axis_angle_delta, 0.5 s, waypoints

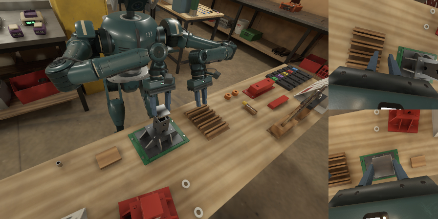R 485 -16 218, 44 -2 -90, 17 -98 11, 52. L 450 212 157, 48 8 -88, 16 -99 0, 28. Base. Camera 851 -211 651, -60 34 -72, 40 91 10

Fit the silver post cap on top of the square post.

right position: -1.1 1.5 -1.6; rotation: -0.90 -0.05 -0.44 0.7; gripper: 4.2
left position: 0.0 0.0 0.0; rotation: -0.35 0.56 -0.76 0.1
base: 0.0 0.0 0.0
